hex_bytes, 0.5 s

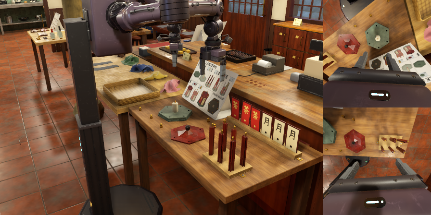R 207 427 1268, 0 100 0, 58 0 -81, 110. L 60 491 1704, 0 100 0, 13 0 99, 56. Base. Camera 826, -1 41 91, 100 4 0

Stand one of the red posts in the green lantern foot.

80181980A8008008000007F07F08007FF7FD8047E98AC43F79D
